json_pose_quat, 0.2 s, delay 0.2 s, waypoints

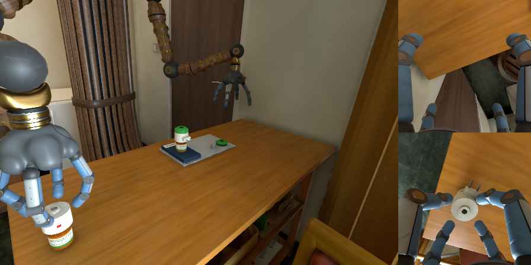R 525 -732 109, 0 0 -100, 69 72 0, 68, tips 0 -44 179, 44 0 178, 0 44 179, -44 0 179. L 599 305 157, 0 0 -100, 0 -100 0, 195, tips 0 110 179, 110 0 179, 0 -110 179, -110 0 179. Base. Camera 953 -932 427, -39 85 -36, 90 43 4
{"right": {"position": [0.525, -0.732, 0.109], "rotation": [0.000, 0.371, 0.929, 0.001], "gripper": 0.068, "thumb": [0.000, -0.044, 0.179], "index": [0.044, 0.000, 0.178], "middle": [0.000, 0.044, 0.179], "ring": [-0.044, 0.000, 0.179]}, "left": {"position": [0.599, 0.305, 0.157], "rotation": [0.001, -1.000, 0.000, 0.001], "gripper": 0.195, "thumb": [0.000, 0.110, 0.179], "index": [0.110, 0.000, 0.179], "middle": [0.000, -0.110, 0.179], "ring": [-0.110, 0.000, 0.179]}, "base": [0.000, 0.000, 0.000]}

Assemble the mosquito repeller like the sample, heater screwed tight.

{"right": {"position": [0.525, -0.732, 0.105], "rotation": [0.001, -0.017, 1.000, 0.001], "ring": [-0.045, 0.000, 0.179]}, "left": {"position": [0.599, 0.306, 0.156]}}
